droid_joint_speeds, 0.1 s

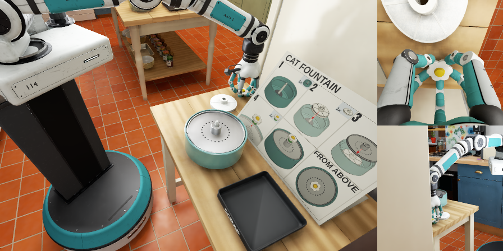R joints -51 77 41 0 62 -47, 518 570 24, 0 0 -100, -14 99 0, 42, tips 0 -29 146, 26 -8 146, 17 23 146, -18 24 146, -29 -9 146. Torso joints 725. Base. Camera 761 -185 573, -40 58 -71, 81 58 2

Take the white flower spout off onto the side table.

[0.00, -0.02, 0.02, 0.00, 0.00, 0.00, 0.82, 0.000, -0.139, 0.084, 0.175, -0.055, 0.125, 0.120, 0.140, 0.125, -0.124, 0.155, 0.135, -0.195, -0.041, 0.130, 0.000, 0.000, 0.000, 0.00]
